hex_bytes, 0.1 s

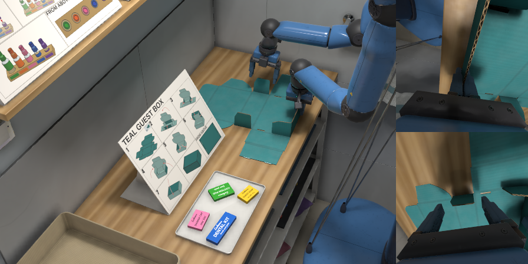R 190 1225 1718, -9 99 5, 91 11 -40, 88. L 315 1272 1552, 8 98 19, -92 0 40, 7. Base. Camera 1309, -4 66 75, 100 6 0

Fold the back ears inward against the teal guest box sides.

8038028628127FC8000F7800800800800800800FFF800800800
